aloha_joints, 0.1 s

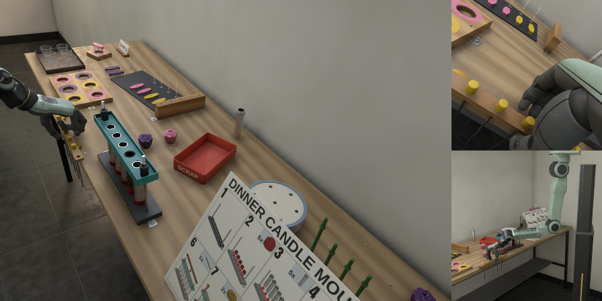R joints -27 -1 89 -35 -63 61, 552 130 25, 9 -2 -100, 90 -42 9, 38, tips 19 27 148, 31 85 150, 8 84 150, -13 48 79. Torso joints 832. Base. Camera 41 -715 689, 71 35 -61, 51 -85 11
[-0.470, -0.010, 1.553, -0.617, -1.107, 1.069, 0.33, 0.019, 0.027, 0.148, 0.031, 0.085, 0.150, 0.008, 0.084, 0.150, -0.013, 0.048, 0.079, 0.832, 0.000, 0.000, 0.000]

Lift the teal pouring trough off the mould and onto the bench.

[-0.470, -0.012, 1.571, -0.613, -1.121, 1.058, 0.33, 0.019, 0.028, 0.148, 0.031, 0.085, 0.150, 0.008, 0.084, 0.150, -0.013, 0.048, 0.080, 0.832, 0.000, 0.000, 0.000]
